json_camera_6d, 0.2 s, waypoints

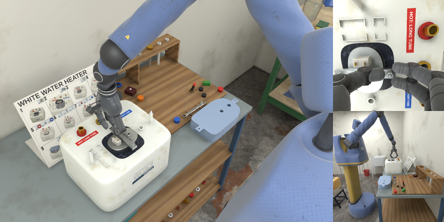R -201 64 1168, -5 71 70, -65 -56 52, 12, tips 0 -18 159, 15 16 160, -15 17 160. Base. Camera 1113, 7 -71 -70
{"arm": {"position": [-0.201, 0.064, 1.168], "rotation": [-0.761, 0.429, -0.486, -0.647, -0.557, 0.521], "gripper": 0.012, "thumb": [0.000, -0.018, 0.159], "index": [0.015, 0.016, 0.160], "middle": [-0.015, 0.017, 0.160]}, "base": [0.000, 0.000, 0.000]}

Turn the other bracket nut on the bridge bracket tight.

{"arm": {"position": [-0.200, 0.065, 1.170], "rotation": [-0.624, 0.528, -0.576, -0.780, -0.467, 0.417], "gripper": 0.003, "thumb": [0.000, -0.013, 0.159], "index": [0.015, 0.012, 0.160], "middle": [-0.015, 0.012, 0.160]}, "base": [0.000, 0.000, 0.000]}
